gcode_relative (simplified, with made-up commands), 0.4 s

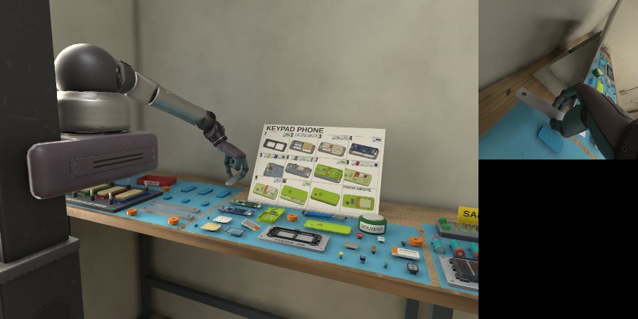R 674 -5 870, 0 0 -100, 20 -98 0, 19, tips 15 30 124, 24 63 125, 7 64 125, -10 41 57, -21 41 52. Base. Camera -346 -515 1130, 89 43 -17, 44 -90 2

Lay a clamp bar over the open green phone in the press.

G91 G1 X-20.8 Y56.1 Z10.6 A0.0 B-0.1 C16.4 S4.1
